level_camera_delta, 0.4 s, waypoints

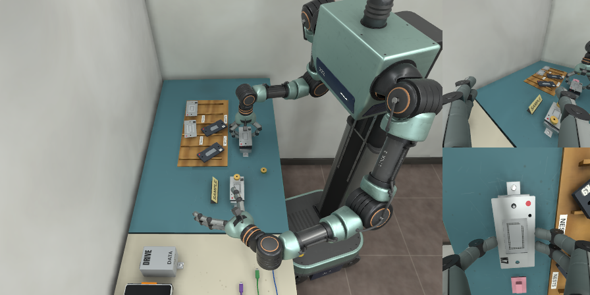R 65 1053 997, 0 100 0, -100 0 2, 54, tips 0 -36 135, 12 35 136, -12 35 136. L -51 870 532, -62 18 76, 78 0 63, 126, tips 0 75 145, 12 -74 147, -12 -74 147. Base. Camera 1095, -3 75 66, 100 4 0

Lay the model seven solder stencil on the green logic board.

R500503501498501501496t500502499i500498500m500498500 L500500500500500500500 B500500500
